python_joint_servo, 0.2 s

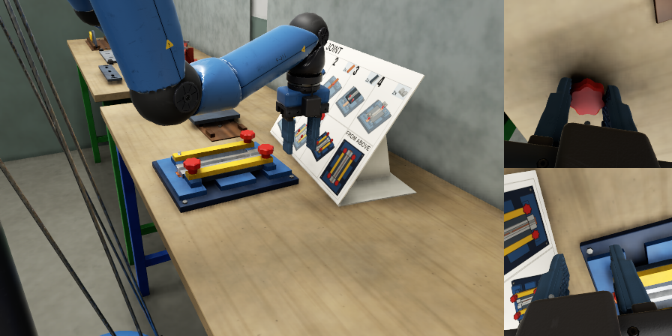R joints -10 9 95 0 -104 116, 484 -145 961, 0 0 -100, -96 27 0, 44. L joints 39 32 45 0 -76 -78, 487 545 874, 0 1 -100, -63 -77 0, 34. Torso joints 832. Base. Camera -58 -713 1303, 53 72 -45, 81 -59 1
right.servo_j([-0.172, 0.153, 1.664, 0.004, -1.814, 2.018])
right.gripper.move(0.044)
left.servo_j([0.679, 0.555, 0.780, -0.004, -1.332, -1.365])
left.gripper.move(0.034)
torso.move(0.832)
base.move(0.000, 0.000, 0.000)

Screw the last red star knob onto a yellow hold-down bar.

right.servo_j([-0.172, 0.153, 1.665, 0.004, -1.815, 2.018])
left.servo_j([0.678, 0.532, 0.860, -0.004, -1.388, -1.365])
left.gripper.move(0.000)
